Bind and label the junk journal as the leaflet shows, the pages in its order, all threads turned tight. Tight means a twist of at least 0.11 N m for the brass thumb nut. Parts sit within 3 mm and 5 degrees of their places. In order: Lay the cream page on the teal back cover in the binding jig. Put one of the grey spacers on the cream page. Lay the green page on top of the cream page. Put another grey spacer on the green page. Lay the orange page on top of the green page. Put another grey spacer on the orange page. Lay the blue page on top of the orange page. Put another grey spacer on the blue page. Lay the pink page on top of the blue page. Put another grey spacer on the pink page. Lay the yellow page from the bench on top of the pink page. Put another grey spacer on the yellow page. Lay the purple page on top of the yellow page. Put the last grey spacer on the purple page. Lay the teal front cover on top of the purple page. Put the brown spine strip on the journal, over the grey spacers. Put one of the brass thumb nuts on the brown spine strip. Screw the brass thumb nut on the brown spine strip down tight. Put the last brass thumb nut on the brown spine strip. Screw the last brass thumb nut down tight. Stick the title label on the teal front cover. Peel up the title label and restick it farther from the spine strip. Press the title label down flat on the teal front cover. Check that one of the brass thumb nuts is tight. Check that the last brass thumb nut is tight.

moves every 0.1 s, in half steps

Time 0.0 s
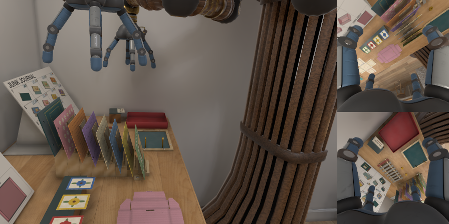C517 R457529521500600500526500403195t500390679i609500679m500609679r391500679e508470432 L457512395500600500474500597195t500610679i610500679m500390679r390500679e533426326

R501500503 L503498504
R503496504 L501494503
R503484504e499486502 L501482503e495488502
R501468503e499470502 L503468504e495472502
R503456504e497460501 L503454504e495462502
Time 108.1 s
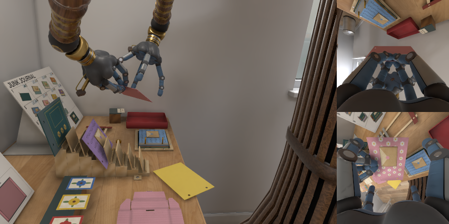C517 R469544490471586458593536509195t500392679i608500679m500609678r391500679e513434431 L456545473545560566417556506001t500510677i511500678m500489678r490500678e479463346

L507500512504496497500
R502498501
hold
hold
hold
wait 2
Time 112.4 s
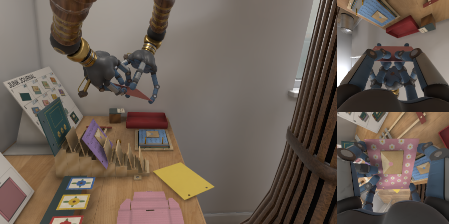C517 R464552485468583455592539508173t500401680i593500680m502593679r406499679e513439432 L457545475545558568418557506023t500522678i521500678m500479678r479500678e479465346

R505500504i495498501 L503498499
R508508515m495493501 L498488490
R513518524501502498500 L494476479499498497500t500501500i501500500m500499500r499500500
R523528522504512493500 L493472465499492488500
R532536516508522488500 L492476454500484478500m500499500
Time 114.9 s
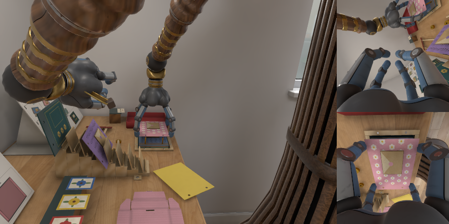C517 R489591484500600500578500437173t500400680i593500680m501594679r405499679e529454415 L450534425519519596536590475028t500524679i523500679m500477679r476500679e509469300

Rt500502500i495497500m495492501r508505501 L501494462497480470500
L500494464499480470500
L500494469499482475500
L501494476498486481500
L503494486500492487500
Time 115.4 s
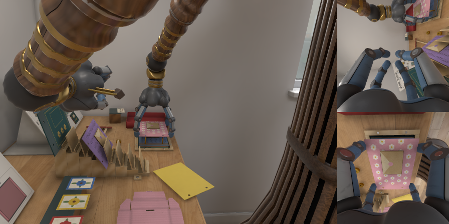C517 R489591484500600500578500437174t500400680i593499679m501593679r405499679e529454415 L449533415505517598564575483028t500524679i523500679m500477679r476500679e516465292

L502496492499494493500
L502498496499498497500
hold
L503500504500500500500
hold
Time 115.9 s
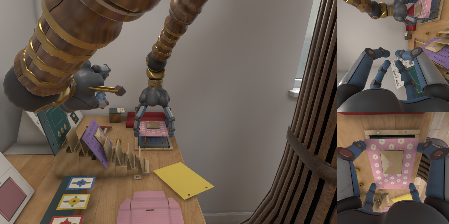C517 R489591484500600500578500437174t500400680i593499679m501593679r405499679e529454415 L449533413504517598567573485028t500524679i523500679m500477679r476500679e517464291

L504498502
hold
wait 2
R502504501
R503510499
R504516502
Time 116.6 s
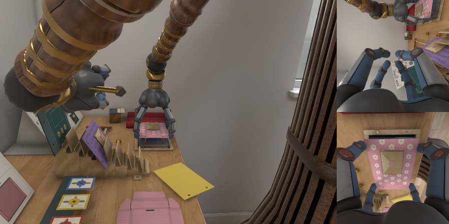C517 R489592484500600500578500437174t500400680i593499679m501593679r405499679e529455415 L449533413504517598567573485028t500524679i523500679m500477679r476500679e517464291

R504520502
R504520502e506526501
R502518501t500502501i497499501m496495501r506504501e509530500
R502510501t500501500i499500500m499498500r502501500e507520499
Rt500499500i501500500m500501500r499500500
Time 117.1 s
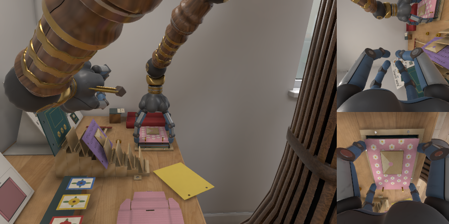C517 R489597484500600500578500438174t500400680i593500679m501594679r405499679e531461415 L449533413504517598567573485028t500524679i523500679m500477679r476500679e517464291

Rm500501500r499500500
Rt500498500i502499500m500502500r498500500
Rt500497500i503499500m500502500r498501500
Rt500495500i508500500m499508500r494501500
Rt500498500m499507500
Rt500501500
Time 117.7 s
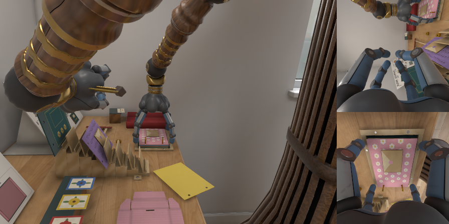C517 R489597484500600500578500437188t500394679i601500679m501602679r398499679e531461415 L449533413504517598567573485028t500524679i523500679m500477679r476500679e517464291

Rm499501500r499501500
Rt500502499
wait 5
R501482503
R493468505500496500500t500503500i498500500m500497500r504500500
R461466516502486501500t500509500i492500500m500491500r509500500
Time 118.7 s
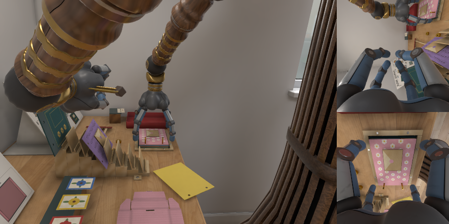C517 R489594485500600500578500438186t500397679i603500679m500603679r397500678e531459415 L449533413504517598567573485028t500524679i523500679m500477679r476500679e517464291

R429472528503474499500t500512500i488500500m500488500r513500500
R406480528504468497500t500509500i489500500m500488500r513500500
R397488519504464500500t500506500i489500500m500488500r513500500
R395492505504464500500t500504500i488500500m500487500r513500500
R398494490504464500500t500505500i489500500m500488500r506500500
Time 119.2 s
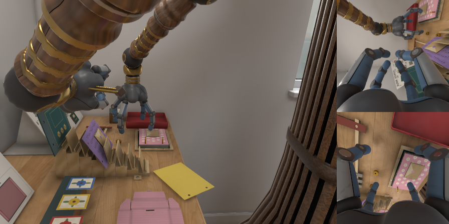C517 R466589490501600503592500462155t500411679i587500679m500586679r416500679e523461424 L448533414503517598567573485028t500524679i523500679m500477679r476500679e517464291

R398492481504464502500t500507500i495500500m500495500r506500500
R399494479504466502500t500509500i495500500m500496500
R400494482504466502500t500505500i499500500m500499500r501500500
R404496482504468502500t500500501i493500500m500493500r507500500
R420502486502472501500t500499500i498500500m500499500r501500500
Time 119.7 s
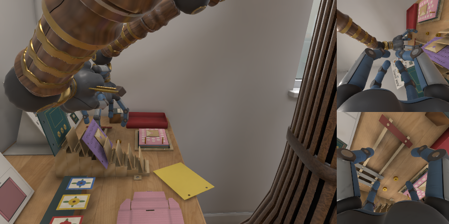C517 R434588484501600508600499497136t500420679i577500679m500576679r424500679e515467436 L449533413503517598567573485028t500524679i523500679m500477679r476500679e517464291

R439506488501478503500i499500500r501500500
R468512493t500505500i496500500m500496500r504500500
R490516497498496504500t500503500i501500500m500501500r499500500
R500510500t500503500i498500500m500498500r502500500
R504502502t500502500i502500500m500503500r497500500
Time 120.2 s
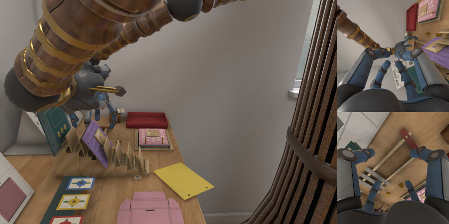C517 R425591483500600509600499508131t500423679i574500679m500573679r427500679e512471443 L449533413504517598567573485028t500524679i523500679m500477679r476500679e517464291

hold
hold
hold
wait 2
R504506502
R504514502
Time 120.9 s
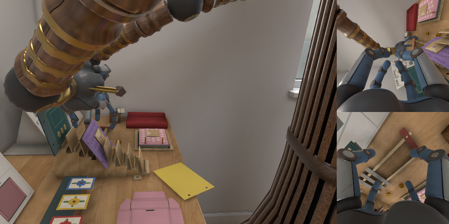C517 R425592482499600508600500508131t500424679i575500679m500575679r424500679e512471443 L449533413504517598567573485028t500524679i523500679m500477679r476500679e517464291

R503522504
R502522501
R502516501
R503508504
R503504508
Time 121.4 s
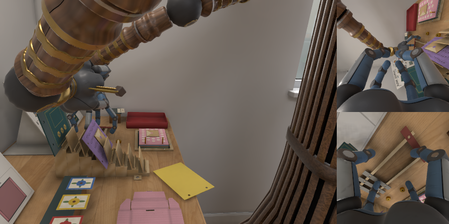C517 R425597483499600508600500508131t500424679i575500679m500575679r424500678e512475446 L449533414504517598567573485028t500524679i523500679m500477679r476500679e517464291

R503500517
R501500530
R500500540
R500500545r502500501
R500500547
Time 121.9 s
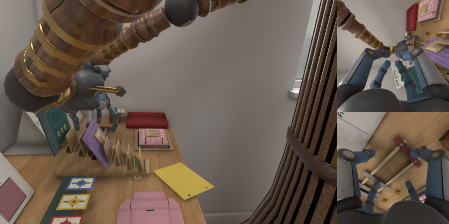C517 R425597490499600508600500508131t500424679i575500679m500575679r422500678e510475450 L449533413504517598567573485028t500524679i523500679m500477679r476500679e517464291

R500500547r503500501
R500500545r504500501
R501500534r505500501
R503498521
R504484511r505500500
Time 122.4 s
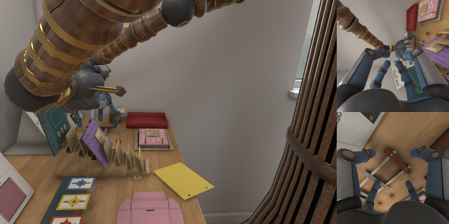C517 R424597499499600507600500508131t500424679i575500679m500575679r424500679e507475455 L449533413504517598567573485028t500524679i523500679m500477679r476500679e517464291

R504472497
R504474464497502501500r500500499
R507486435492502498500r498500500
R508498428492500498500
R507504439491500500500r498500500
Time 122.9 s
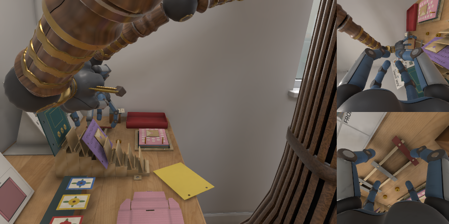C517 R425593488500600504600500507131t500424679i575500679m500575679r425500679e509471448 L449533413504517598567573485028t500524679i523500679m500477679r476500679e518464291

R505504458493502501500
R505500476496502500500
hold
R504498497
hold
hold
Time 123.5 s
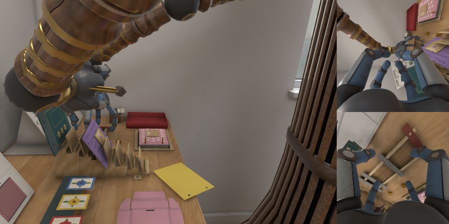C517 R426594481500600500600500506131t500424679i575500679m500575679r424500679e510470446 L449533413504517598567573485028t500524679i523500679m500477679r476500679e517464291

hold
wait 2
R503506499
R504516497
R505526498
R504530500
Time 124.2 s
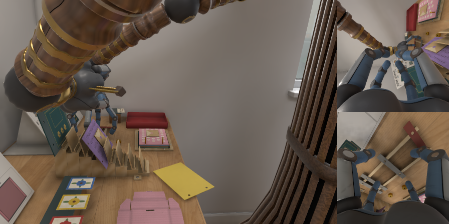C517 R426597481500600500600500506131t500424679i575500679m500575679r424500679e510473448 L449533413503517598567573485028t500524679i523500679m500477679r476500679e517464291

R504524502
R501512503
R502504501
hold
Rt500503500i497500500m500497500r502500500
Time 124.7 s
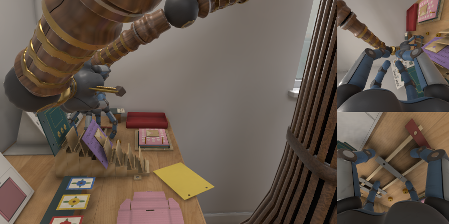C517 R426601481500600500600500506131t500424679i575500679m500575679r424500679e510476450 L449533413504517598567573485028t500524679i523500679m500477679r476500679e517464291

Rt500505500i495500500m500495500r505500500
Rt500505500m500495500
Rt500505500i495500500m500495500r505500500
Rt500501500i497500500m500497500r502500500
Rt500505499i492500499m500492499r508500499
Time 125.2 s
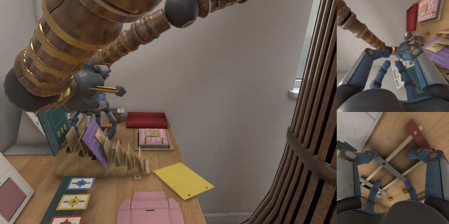C517 R426601481500600500600500506119t500431679i569500679m500570679r430500679e510476450 L449533413504517598567573485028t500524679i523500679m500477679r476500679e517464291

Rt500501500i499500500m500499500r501500500
Rt500504500i495500500m500495500r505500500
Ri497500500m500495500r503500500
Rt500504500
Ri499500500m500496500r501500500
R504494502t500503500i502500500m500497500r499500500
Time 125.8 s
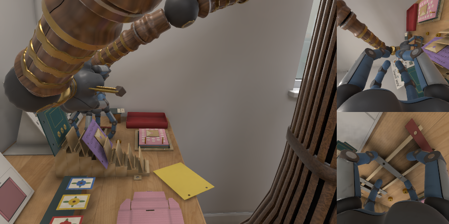C517 R426601481500600500600500506116t500432679i563500679m500568679r436500679e510476450 L449533413504517598567573485028t500524679i523500679m500477679r476500679e517464291

R505480503t500502500r498500500
R512466499m500498500
R540460491500498500500i502500500r498500500
R573460482t500501500
R595470478500498500500e546472415
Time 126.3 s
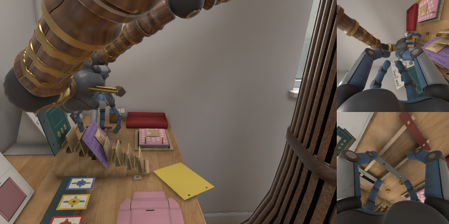C517 R434593479499600500600501507117t500432679i566500679m500569679r434500679e514467437 L449533414504517598567573485028t500524679i523500679m500477679r476500679e517464291

R605480476501496498500r499500500
R609488477
R609490477499498497500m500498500
R607488477499498497500
R607488477502496496500
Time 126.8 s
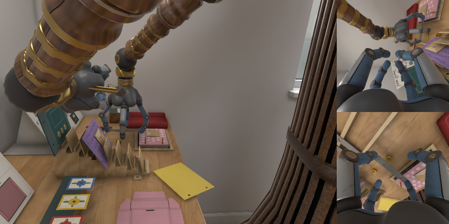C517 R463589472498600499600502509117t500432679i566500679m500569679r433500679e529460416 L449533413504517598567573485028t500524679i523500679m500477679r476500679e517464291

R605488476r499500500
R603490477499498497500
R587490480499498497500
R571492486
R549494491
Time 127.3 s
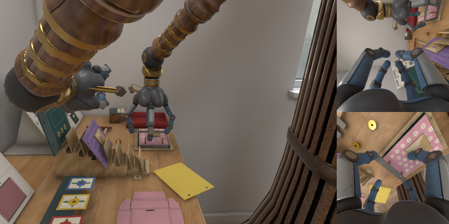C517 R488586466499600500599501512117t500432679i566500679m500569679r433500679e544454403 L449533413504517598567573485028t500524679i523500679m500477679r476500679e517464291

R529498494
R514498498
hold
hold
hold
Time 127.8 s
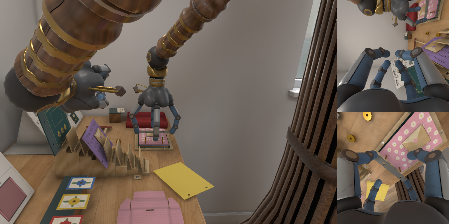C517 R491586465500600500599500512117t500432679i566500679m500569679r433500679e546454402 L449533413504517598567573485028t500524679i523500679m500477679r476500679e517464291

hold
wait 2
R503508504
R502518505502500501500
R501524507
R502524505501500503500
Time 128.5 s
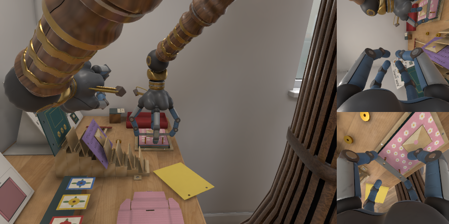C517 R491589466500600501599500512117t500432679i566500679m500569679r433500679e546456403 L449533413504517598567573485028t500524679i523500679m500477679r476500679e517464291

R503524504503502504500
R502522501504502502500
R503520499504500502500
R502518501504498502500m500499500
R502512501504500502500t500501500
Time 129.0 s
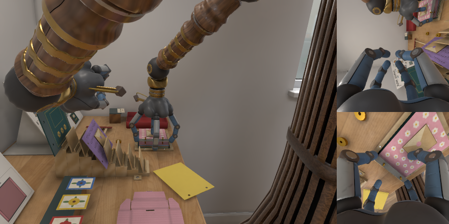C517 R491596466499600504599501511117t500432679i566500679m500569679r433500679e548461403 L449533413504517598567573485028t500524679i523500679m500477679r476500679e517464291

Rt500499500m500501500
R502498501500500500500t500498500i502500500m500501500r498500500
Rt500497500i503500500m500502500r497500500
Rt500497500i504500500m500503500r496500500
Rt500494500i508500500m500507500r493500500
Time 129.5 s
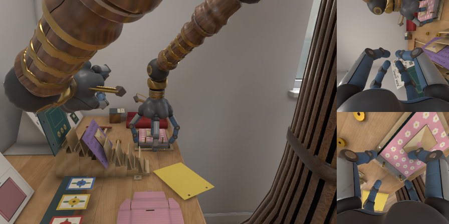C517 R491596466499600505599501511122t500429679i568500679m500571679r430500679e548462403 L449533413504517598567573485028t500524679i523500679m500477679r476500679e517464291

Rm500505500
hold
hold
hold
Ri501500500
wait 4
R504484502t500494499i506500500m500506499r494500500
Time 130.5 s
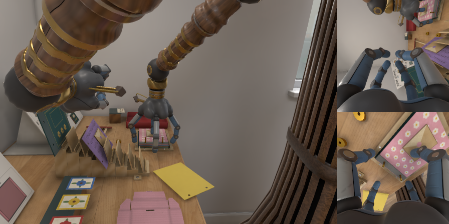C517 R491596466498600505599501511132t500424679i575500679m500575679r425500679e548462403 L449533413504517598567573485028t500524679i523500679m500477679r476500679e517464291

R503468504t500489499i512500500m500512499r488500500
R499446515496508500500t500484500i516500500m500516500r484500500
R494430530491518500500t500483500i518500500m500518500r482500500
R490426544487524500500t500486500i518500500m500518500r482500500
R488430552485528499500t500486500i517500500m500517500r483500500
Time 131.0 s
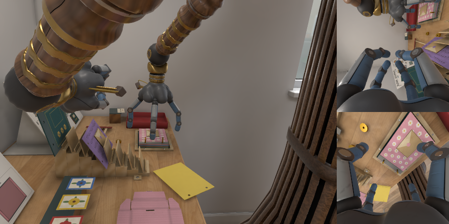C517 R490581471498600499600502500176t500402679i598500679m500598679r402500679e542450404 L449533413504517598567573485028t500524679i523500679m500477679r476500679e517464291

R489434555483530498500
R490434553483530498500t500494500
R490434553485530499500t500496500
R491434551485530499500t500498500
R491434551482530500500
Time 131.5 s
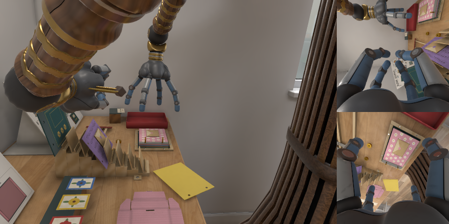C517 R486565484496599486596500474195t500391679i609500679m500609679r391500679e525436417 L449533414503517598567573485028t500524679i523500679m500477679r476500679e517464291

R488434552482530500500
R491436551485530499500
R491440547485526499500
R494450539487522498500
R494460530491518500500
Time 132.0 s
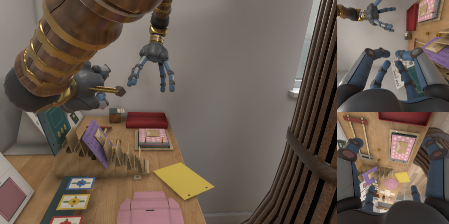C517 R483547496490596473586494449195t500391679i609500679m500609679r391500679e513423432 L449533414504517598567573485028t500524679i523500679m500477679r476500679e517464291

R497474521493512501500
R500484513496506500500
R501492507
hold
hold
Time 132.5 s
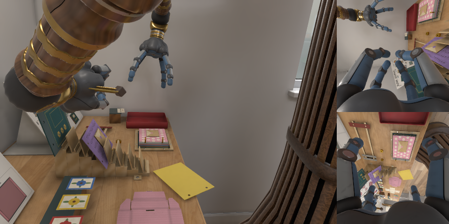C517 R481542500488595470581492442195t500391679i609500679m500609679r391500679e511420436 L449533413504517598567573485028t500524679i523500679m500477679r476500679e517464291

hold
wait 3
B498500501
B490499504
B479497507
B469495511
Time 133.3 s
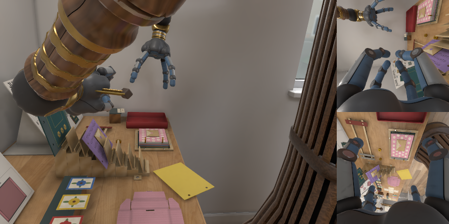C517 R485543498489595470582491444195t500391679i609500679m500609679r391500679e515420435 L454533411502517598567572486028t500524679i523500679m500477679r476500679e524464290

B460494514
B451493517
B444491519
B440490521
B437490523
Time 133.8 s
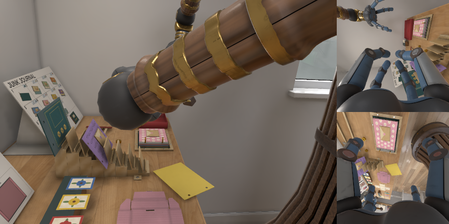C517 R512542488491595469586492450195t500391679i609500679m500609679r391500679e543420428 L487533399495517598568573491028t500524679i523500679m500477679r476500679e562464284

B436490524
B436489523
B438490522
B441491521
B447492519
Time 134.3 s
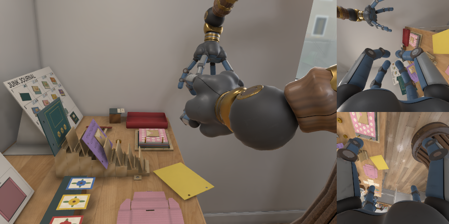C517 R540542480493595468590492457195t500391679i609500679m500609679r391500679e579420422 L522532389487517598568573496028t500524679i523500679m500477679r476500679e609464280

B454493516
B463494513
B473496510
B483498507
hold
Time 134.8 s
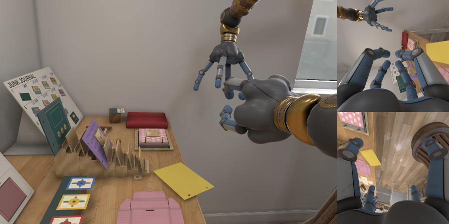C517 R557542476495595468592492461195t500391679i609500679m500609679r391500679e598420421 L543533385482517597568573499028t500524679i523500679m500477679r476500679e635465280

hold
hold
hold
hold
hold
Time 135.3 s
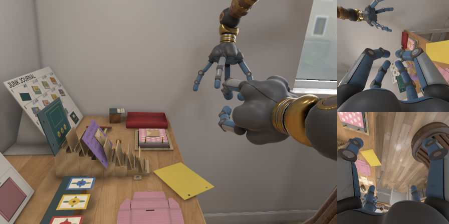C517 R556542476495595468592492461195t500391679i609500679m500609679r391500679e598420420 L542533385483517597569573499028t500524679i523500679m500477679r476500679e635464280

hold
hold
hold
L501504503503498495500
L503510504507496490500
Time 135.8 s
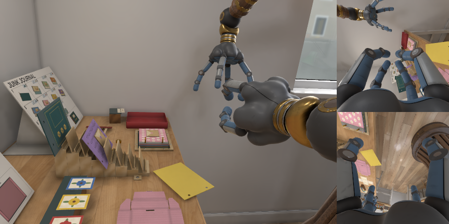C517 R556542476495595468592492461195t500391679i609500679m500609679r391500679e598420420 L542533385482517597570572500028t500524679i523500679m500477679r476500679e635465280

L505520507511492483500
L505530507516488477500
L504532506518486473500
L504534506519486471500
L505536509519486471500
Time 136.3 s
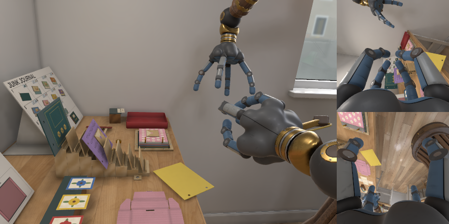C517 R556542476495595468592492461195t500391679i609500679m500609679r391500679e598420420 L543542386474506596584550520028t500524679i523500679m500477679r476500679e638475282

L505534509519486471500
L505534509519486471500
L505534509518486473500
L505532509518486473500
L504534506519486471500
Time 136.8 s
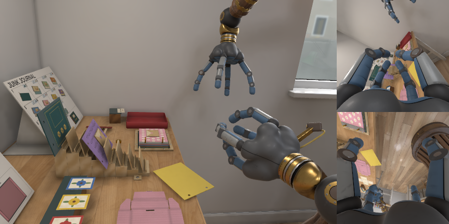C517 R556542476495595468592492461195t500391679i609500679m500609679r391500679e598420420 L543551388462498593590521538028t500524679i523500679m500477679r476500679e643487286

L505536507519486471500
L505534507519486471500
L505532509519486471500
L505532509518486473500
L503532508518486473500
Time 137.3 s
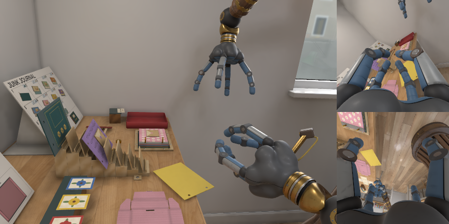C517 R556542476495595468592492461195t500391679i609500679m500609679r391500679e598420420 L543561389449494586586488550028t500524679i523500679m500477679r476500679e648497290

L505534509519486471500
L505534509519486471500
L504534506519486471500
L505532507519486471500
L505532509519486471500
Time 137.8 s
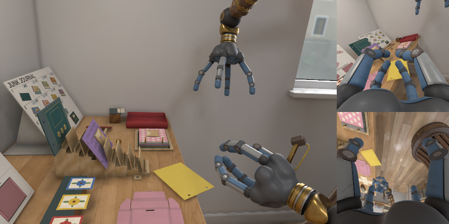C517 R556542476495595468592492461195t500391679i609500679m500609679r391500679e598420420 L543571390437494577571456555028t500524679i523500679m500477679r476500679e654505294

L505532509518488473500
L504536506516488472500
L505548509518486473500
L505562509517488475500
L503574508511492483500
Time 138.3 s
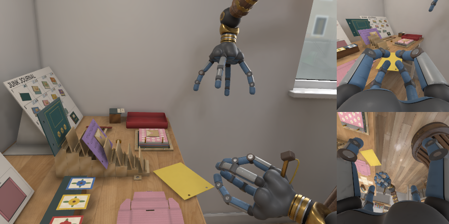C517 R556542476495595468592492461195t500391679i609500679m500609679r391500679e598420420 L543585392428499569551431552028t500524679i523500679m500477679r476500679e658513300

L500580504505494489500
L501574503
L502562501
L502544501
R504498502 L504526502
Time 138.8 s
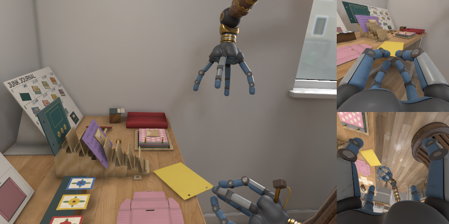C517 R556542476495595468592492461195t500391679i609500679m500609679r391500679e598420420 L543603392427500568548429551028t500524679i523500679m500477679r476500679e653522311

hold
hold
L501498503
hold
hold
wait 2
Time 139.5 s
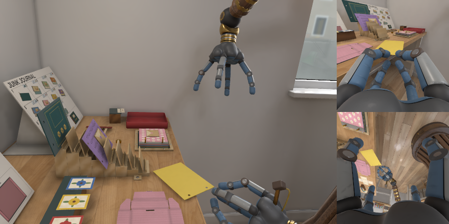C517 R556542476495595468592492461195t500391679i609500679m500609679r391500679e599420420 L543603392427500568548429552028t500524679i523500679m500477679r476500679e653522312

L493502510
L484506519
L479506525
L476504526
L477500524
